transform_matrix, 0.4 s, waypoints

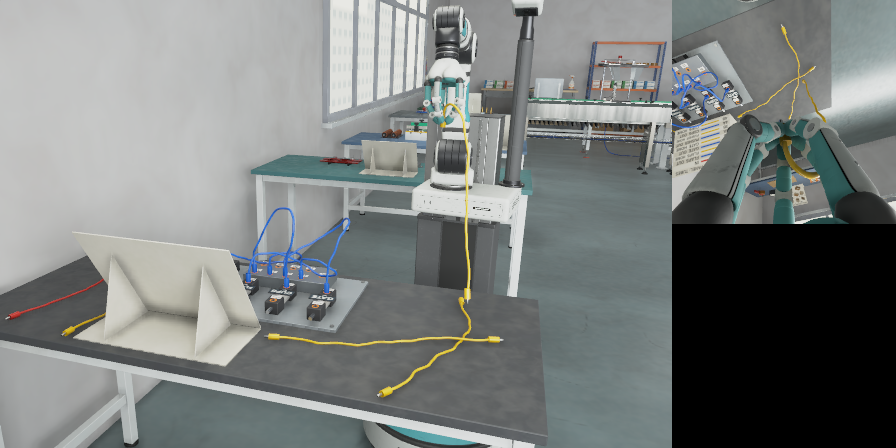R 526 83 1345, 26 8 -96, 86 44 27, 10, tips 0 -11 144, 11 -3 146, 9 10 145, -9 11 146, -11 -4 146. Base. Camera 1969 466 1499, -87 -41 -29, -43 90 1
matrix: -0.446 0.855 0.263 0.526 0.894 0.441 0.081 0.083 -0.047 0.272 -0.961 1.345; gripper: 0.010; thumb: 0.000 -0.011 0.144; index: 0.011 -0.003 0.146; middle: 0.009 0.010 0.145; ring: -0.009 0.011 0.146; little: -0.011 -0.004 0.146
base: 0.000 0.000 0.000

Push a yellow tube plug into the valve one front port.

matrix: -0.592 0.766 0.251 0.479 0.803 0.587 0.104 0.052 -0.068 0.263 -0.962 1.337; gripper: 0.013; thumb: 0.001 0.006 0.132; index: -0.019 0.007 0.121; middle: -0.013 -0.012 0.123; ring: 0.012 -0.014 0.121; little: 0.022 0.006 0.117
